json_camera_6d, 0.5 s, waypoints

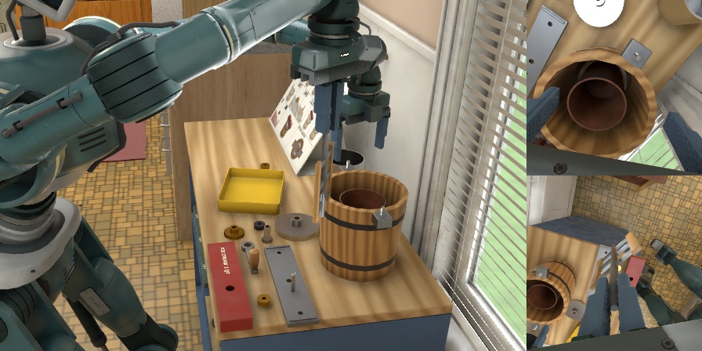R 93 -77 861, -1 89 46, -77 29 -57, 9. L 204 -58 1268, -1 89 46, 85 -24 48, 110. Base. Camera 786, 1 -89 -46
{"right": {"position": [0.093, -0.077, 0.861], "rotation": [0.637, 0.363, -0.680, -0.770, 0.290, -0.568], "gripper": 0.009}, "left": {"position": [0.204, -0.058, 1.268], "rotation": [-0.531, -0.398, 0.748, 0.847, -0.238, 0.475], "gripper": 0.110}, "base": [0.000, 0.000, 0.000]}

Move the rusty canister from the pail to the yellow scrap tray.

{"right": {"position": [0.093, -0.077, 0.861], "rotation": [0.637, 0.363, -0.680, -0.771, 0.291, -0.567], "gripper": 0.000}, "left": {"position": [0.214, -0.011, 1.236], "rotation": [-0.184, -0.456, 0.871, 0.983, -0.076, 0.168], "gripper": 0.110}, "base": [0.000, 0.000, 0.000]}
